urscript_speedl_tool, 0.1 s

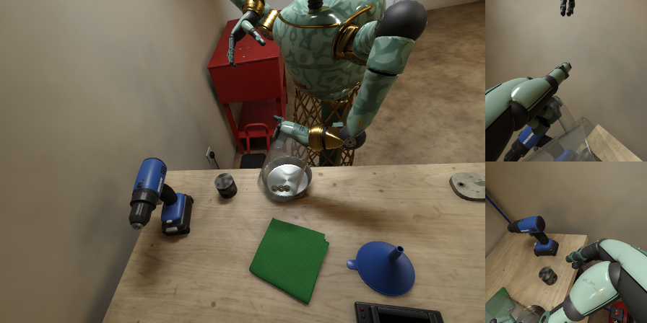R -51 274 625, 17 48 -86, -94 35 1, 81, tips 13 -10 103, 18 89 104, 3 90 105. L -13 452 444, -64 73 24, 66 68 -32, 0, tips 56 -80 67, 19 -37 50, 4 -38 46. Camera 603, -17 75 64, 97 22 0

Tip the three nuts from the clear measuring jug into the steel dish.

speedl(in_tool([0.000, 0.000, 0.000, 0.00, 0.00, 0.00]), a=5) # right
rq_move(0) # right
set_thumb([0.000, 0.000, 0.000]) # right
set_index([0.000, 0.000, 0.000]) # right
set_middle([0.000, 0.000, 0.000]) # right
speedl(in_tool([0.037, -0.003, 0.003, -0.05, -0.23, 0.17]), a=5) # left
rq_move(255) # left
set_thumb([0.000, 0.000, 0.000]) # left
set_index([0.000, 0.000, 0.000]) # left
set_middle([0.000, 0.000, 0.000]) # left
